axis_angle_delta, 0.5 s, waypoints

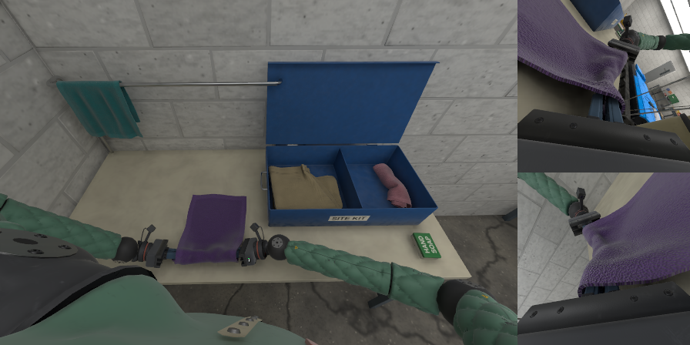R 374 256 42, -35 90 -27, 80 14 -59, 5. L 322 394 42, 35 -90 -27, -68 -44 58, 6. Base. Head 20 49. Camera 132 34 860, 62 22 -76, 34 -94 0

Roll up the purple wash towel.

right position: -0.6 -0.3 -0.8; rotation: -0.08 -0.96 0.25 8.1; gripper: 0.5
left position: -0.7 -0.2 -0.9; rotation: 0.71 -0.66 -0.24 8.2; gripper: 0.6
base: 0.0 0.0 0.0
